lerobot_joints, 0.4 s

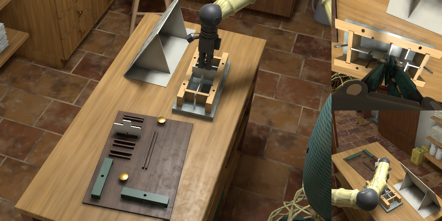R joints 136 57 43 118 109 74 47, 638 -318 128, 1 1 -100, 1 -100 -1, 3. Torso joints 526. Camera 345 1178 1415, 20 -67 -72, -95 -31 2
{"j1.pos": 136.5, "j2.pos": 56.9, "j3.pos": 42.8, "j4.pos": 117.7, "j5.pos": 108.7, "j6.pos": 73.8, "j7.pos": 47.5, "grip.pos": 3, "t1.pos": 526.4}

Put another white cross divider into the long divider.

{"j1.pos": 135.8, "j2.pos": 56.8, "j3.pos": 42.4, "j4.pos": 118.0, "j5.pos": 107.9, "j6.pos": 72.8, "j7.pos": 47.8, "grip.pos": 0, "t1.pos": 526.4}
